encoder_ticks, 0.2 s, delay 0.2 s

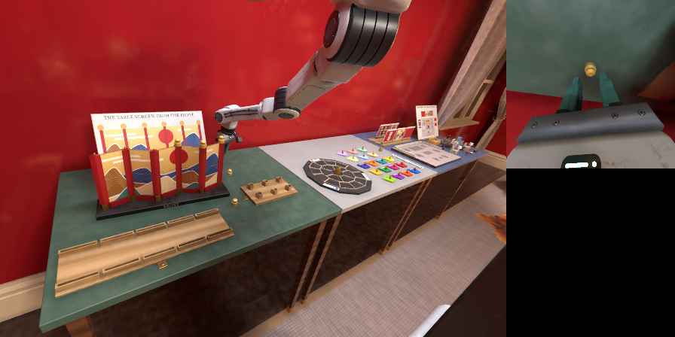R joints 27 54 -86 49 59 -58 1, 972 -33 48, 18 9 -98, -44 90 0, 34. Torso joints 599. Base. Camera -22 456 570, 72 -51 -47, -52 -85 13
2354,2665,1064,2611,2722,1385,2059,34,599,0,0,2048

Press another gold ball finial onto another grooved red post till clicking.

2341,2661,1066,2588,2725,1399,2050,34,599,0,0,2048
